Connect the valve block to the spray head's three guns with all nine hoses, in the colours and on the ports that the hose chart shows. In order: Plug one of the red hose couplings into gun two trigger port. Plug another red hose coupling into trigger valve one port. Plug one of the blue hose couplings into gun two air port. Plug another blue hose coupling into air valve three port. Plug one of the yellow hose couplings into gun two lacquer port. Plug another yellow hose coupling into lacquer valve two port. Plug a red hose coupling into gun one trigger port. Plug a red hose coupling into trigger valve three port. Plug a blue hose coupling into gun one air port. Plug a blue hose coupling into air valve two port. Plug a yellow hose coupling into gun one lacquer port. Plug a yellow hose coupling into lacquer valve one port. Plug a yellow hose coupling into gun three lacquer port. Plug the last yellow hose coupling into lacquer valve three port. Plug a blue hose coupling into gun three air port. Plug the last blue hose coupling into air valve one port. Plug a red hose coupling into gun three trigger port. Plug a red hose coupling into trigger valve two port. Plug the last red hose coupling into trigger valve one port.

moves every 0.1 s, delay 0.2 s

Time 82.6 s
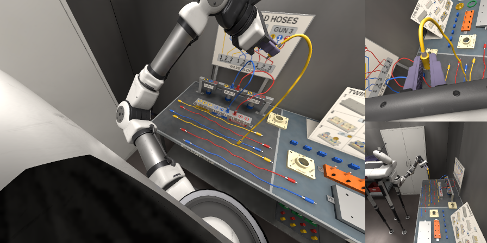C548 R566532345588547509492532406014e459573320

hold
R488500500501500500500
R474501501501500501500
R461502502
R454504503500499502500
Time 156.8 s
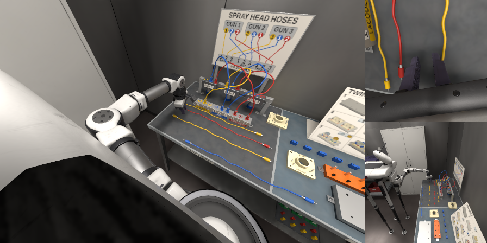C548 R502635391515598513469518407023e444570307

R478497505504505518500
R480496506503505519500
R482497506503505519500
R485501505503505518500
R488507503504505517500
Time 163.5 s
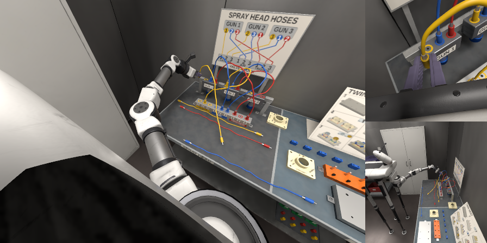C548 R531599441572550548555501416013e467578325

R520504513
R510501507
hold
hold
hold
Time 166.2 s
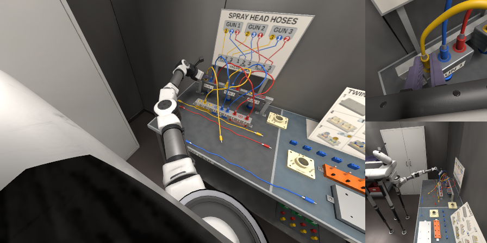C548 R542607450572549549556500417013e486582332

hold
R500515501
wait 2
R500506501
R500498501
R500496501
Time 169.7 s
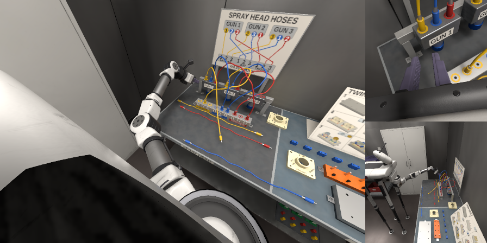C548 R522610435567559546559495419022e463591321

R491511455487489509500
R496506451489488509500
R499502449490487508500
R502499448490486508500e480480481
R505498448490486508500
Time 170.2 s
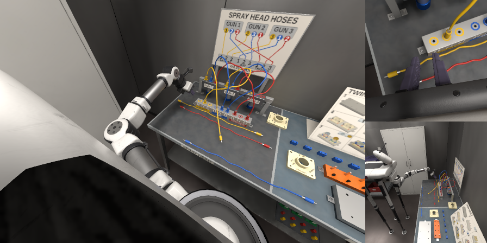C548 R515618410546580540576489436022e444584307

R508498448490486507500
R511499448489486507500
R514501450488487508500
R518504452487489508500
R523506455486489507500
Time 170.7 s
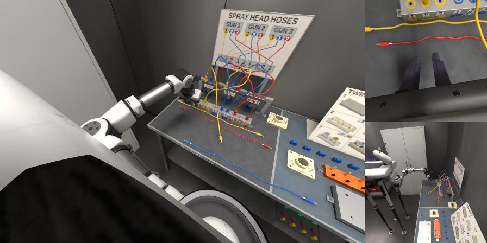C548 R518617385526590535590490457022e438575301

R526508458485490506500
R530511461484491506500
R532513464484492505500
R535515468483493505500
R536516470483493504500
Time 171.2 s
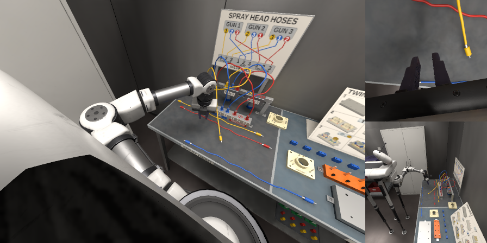C548 R530621361509599514597494478022e446566308

R537517472483494504500
R536519474483494504500
R532525481486495503500
R525530490489496502500
R515527500493497501500
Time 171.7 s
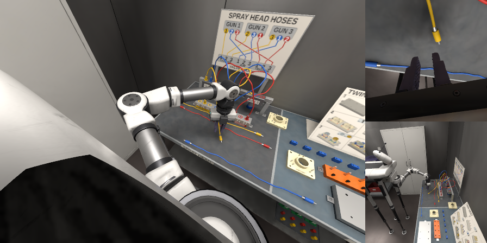C548 R549630345501599484600498492022e464568322

R506521506
R501511505500500500500
hold
hold
R499501502504499500500
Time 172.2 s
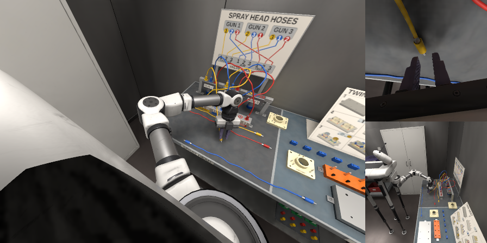C548 R556642344500596473600499497022e472575327

R498503505507497500500
R498505506510496500500
R498507507511496500500
R498508506510496500500
R498508506508497500500
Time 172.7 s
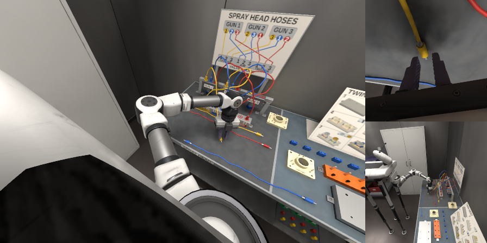C548 R556644346500598482600500500022e471574326

R498510505505498500500
R499511503
R500508501
hold
R500500500
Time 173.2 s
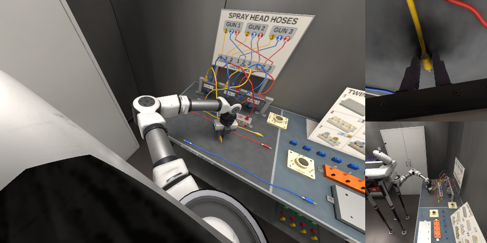C548 R555649348501600494600499505022e469574325

R500499500500500500478
hold
R500500500
hold
hold
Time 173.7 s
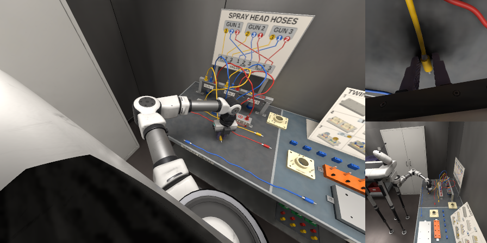C548 R555649348501600494600499505022e469574325

hold
hold
hold
R500488499502501500500e496498498
R499477499504502499500e494490496
R497476502508504496500
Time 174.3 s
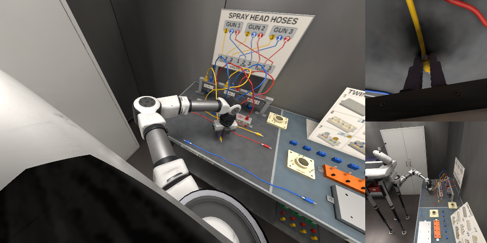C548 R555649348501600494600499505014e469574325

R496482505512506493500
R496489506514507492500
R495494507515508492500
R495497508515508492500
R495497508515508491500
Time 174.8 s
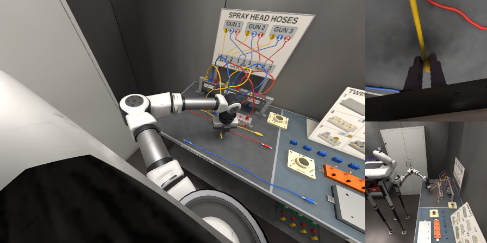C548 R553639350510599510599491495014e461569320

R494496510515508492500
R493495512515509492500
R492494515514510492500
R490492518514511493500
R488489522514511493500
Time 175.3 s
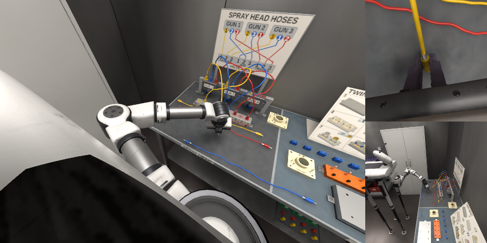C548 R550637355528590534595480476014e448572311

R486487526513512493500
R483484532513513494500
R481483536513514495500
R480485538512513495500
R480487538512513494500
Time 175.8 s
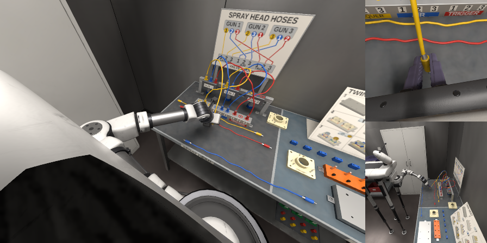C548 R544630368547575547584478450014e436577298

R479490538513513494500
R479493538514512493500
R479496538514511492500
R479498537515511492500
R480499536515511492500
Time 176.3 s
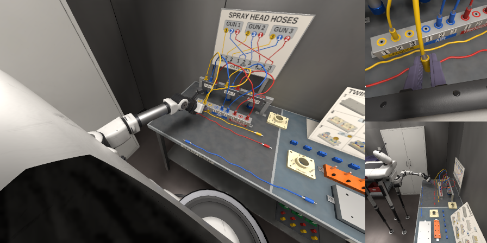C548 R533624388566557549567484428014e433585293

R481501536514510492500
R488503537514509492500
R498504536512508493500
R514506531508505496500
R526507525504502498500
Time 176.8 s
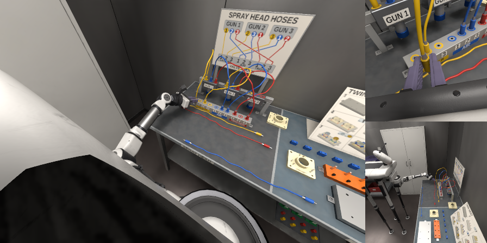C548 R522624408582533547551496414014e443613296

R527505518
R521503512
R511501506
hold
R500500500
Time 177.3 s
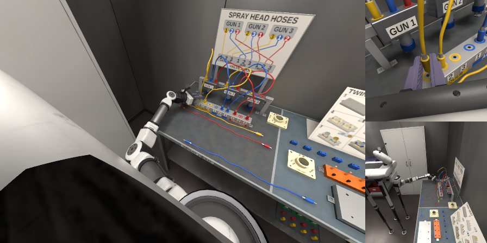C548 R532627421585526545547500411014e457617307

hold
hold
hold
hold
hold
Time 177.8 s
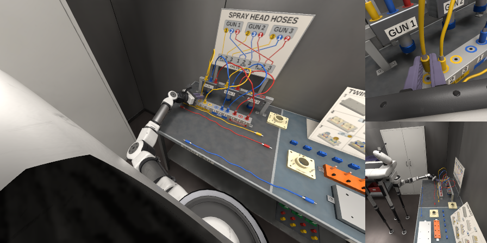C548 R533627421585526545547500412014e457617308

R498505502501500500500
R497510504
R498512504
R500509502
R500508500
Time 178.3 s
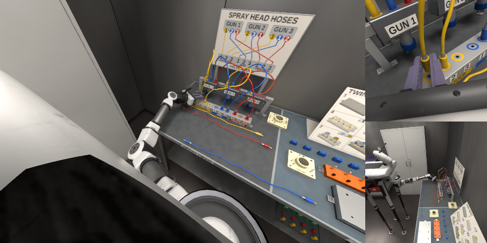C548 R533629422585526545547501412014e458618308

R500507500
hold
R500505500
hold
hold
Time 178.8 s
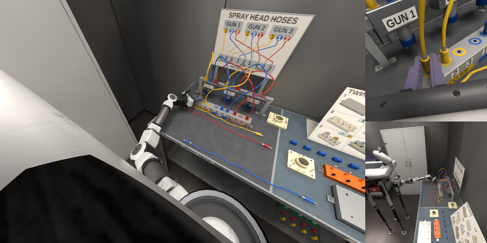C548 R532632422585525545547501412014e460619308

hold
R500505500
R500508500
R500511499
R500513500
R500516500
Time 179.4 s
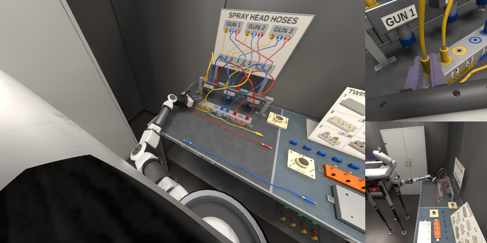C548 R532633423585525545547501412014e460620308

R500517500
R500514500
hold
hold
R500506500
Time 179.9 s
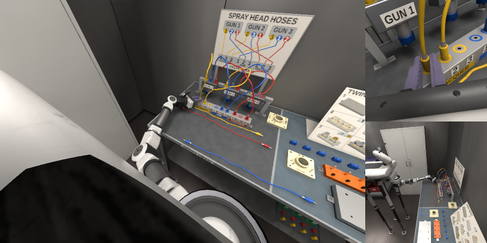C548 R532634423586524546547501412014e461621308

R500499500
R500497500
hold
hold
hold
R499496499
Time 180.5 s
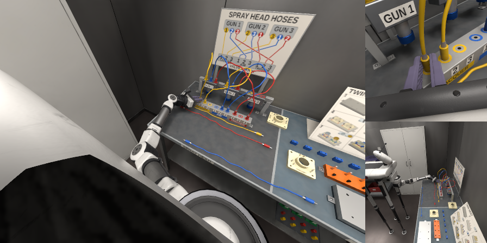C548 R532634422585527545547501412014e460620308

hold
hold
R499499499
R500501499501500500510
R500502499500500500509
hold
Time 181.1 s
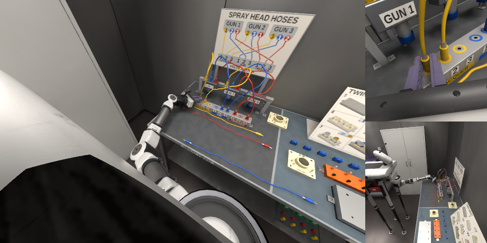C548 R532634422585526545547501412014e460620308

hold
R498501499
R491499495
R482495490
R473491484
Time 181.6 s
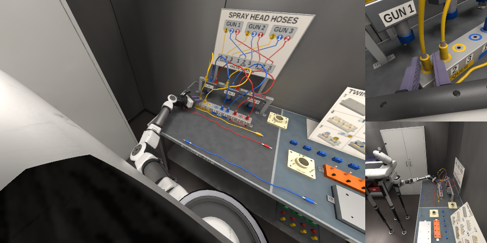C548 R532634422585526545547501412023e460620308

R470489479498499500500
R483487474493496500500
R502484471489493501500
R515485470486491501500
R520486473486491501500e473461490
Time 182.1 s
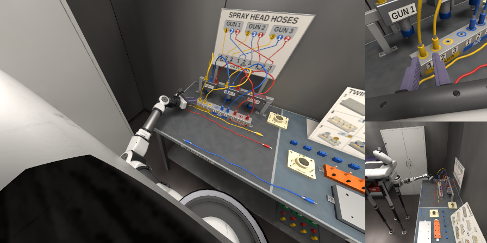C548 R521628411583530547551495414023e449619298

R523486474486491500500e477452496
R523486474486491500500e482447500
R520488475486491500500e488446503
R518489478488492500500e494447505
R514492483491494500500e498459504
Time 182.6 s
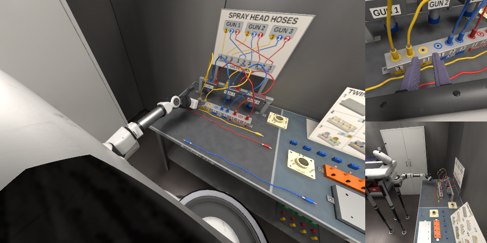C548 R533620395573544552566474429023e434592294

R510494489493496500500
R506497495
R502499498
hold
hold
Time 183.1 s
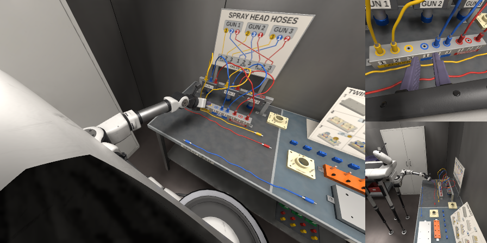C548 R538617390570550551570467437023e434579295

hold
B501497500
B502492500
B502486500
B503480500
B504475499
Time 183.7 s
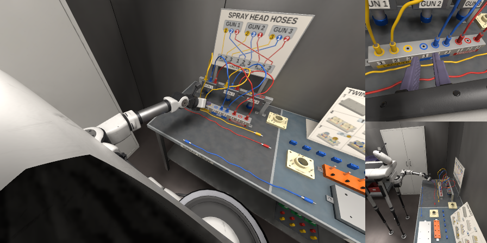C548 R538617389570549551570467437023e434579295

B505470499
B506466500
B507463500
B507461499
B507459499
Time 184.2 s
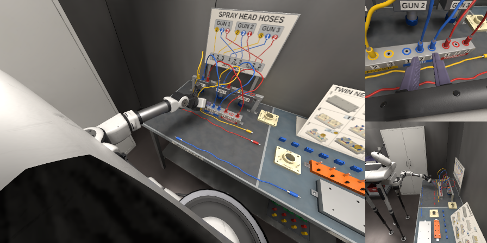C548 R538617390570549551570467437023e434579295

B507458500
B507457500
B507458499
B507460499
B507462500
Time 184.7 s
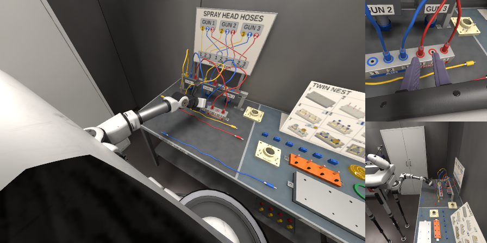C548 R538617390570549551570467437023e434579295

B506465500
B505468499
R500500500 B504473499
B504478500
B503483500
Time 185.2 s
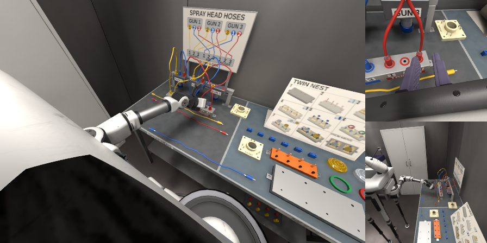C548 R538617390570549551570467437023e434579295

B502489500
B501495500
hold
hold
hold
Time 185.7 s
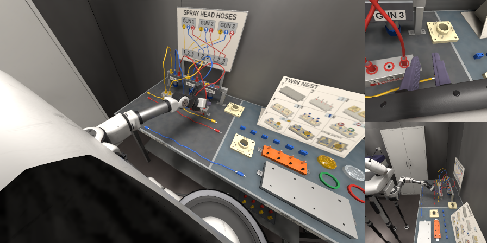C548 R538617390570549551570467437023e434579295

hold
R500501497496498499500
R501502495492495499500
R501502492489493498500
R502503490486492497500
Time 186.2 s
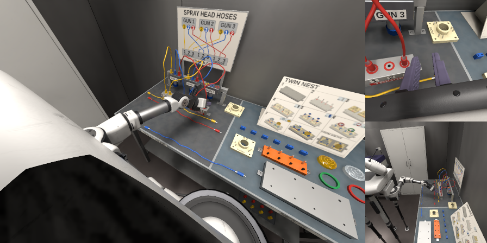C548 R538618389570550551570465438023e434578295

R502504489485490497500
R502504488484490498500
R502505488484490498500
R502505488484489497500
R502506488485489497500
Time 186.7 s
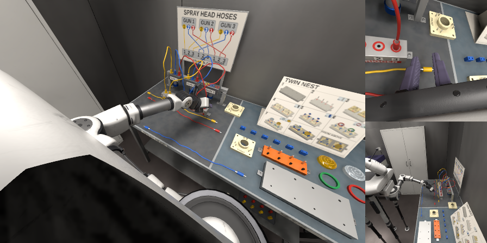C548 R539619384565560548576449461023e435568296

R502507488485489498500
R501507488485489498500
R501507488485488498500
R501508488485488499500
R501509487485488499500
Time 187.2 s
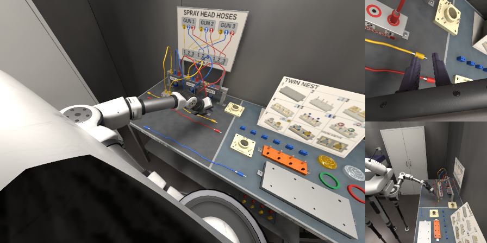C548 R540623377559570541578438493023e438559297

R501510487486488499500
R501510488486488499500
R501510489486488499500
R502510489486487500500
R503509490485488500500
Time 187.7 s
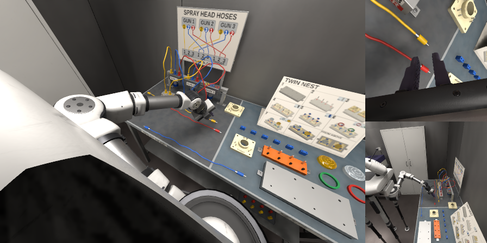C548 R540628371552579534574439528023e441553299

R504508491485489500500
R505507494485489500500
R507506497484490501500
R510505499483491501500
R512503502483492501500
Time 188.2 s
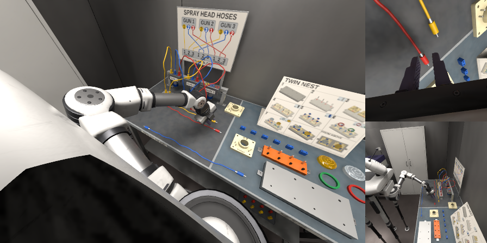C548 R542632366546586522564451559023e446551303

R514500507482494501500
R516498512482496500500
R518497515482497500500
R519498517481497501500
R515504519482498501500
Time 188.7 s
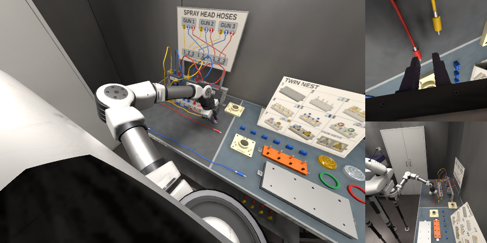C548 R549633369543590498556475579023e456556314

R509512519485499500500
R501518514491499500500
R496518509
R496511504
hold
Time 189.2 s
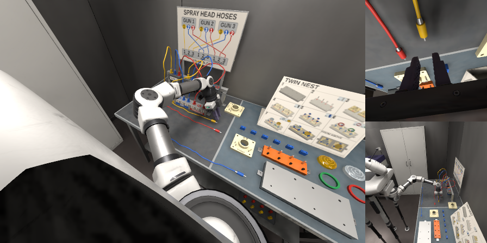C548 R555637377542587474553500585023e472567326

R500501500500500500500
R500500500
R499501501
R494505504502501499500
R489510507504502498500
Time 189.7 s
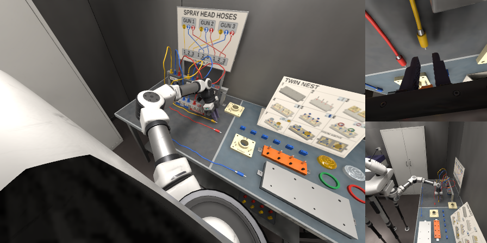C548 R554640379542587474553500585023e472569326

R489512507504501497500
R492512506503501498500
R496512503
R500512501
hold
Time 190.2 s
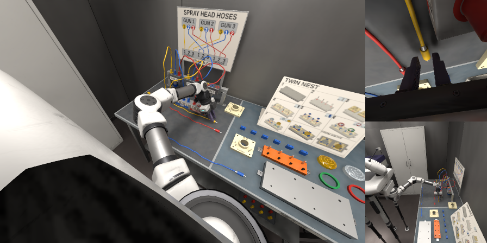C548 R549646382545586477555494583023e469574325

R500502500
hold
R499500500500500500478
hold
hold
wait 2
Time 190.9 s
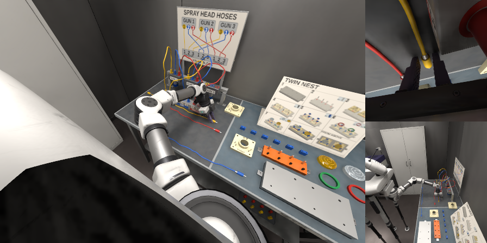C548 R549648382545587477555494583023e470575326

hold
hold
hold
R501489499501500500500
R501478496502500500500
R496473488507500503500
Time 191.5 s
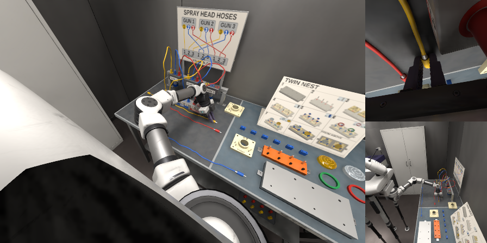C548 R549647381545587477555493583013e469573325

R490477479511501506500
R486484473514501508500e474463477
R485491473515501509500e478464476
R486490477514501510500e485467479
R488485483513501512500e493471484
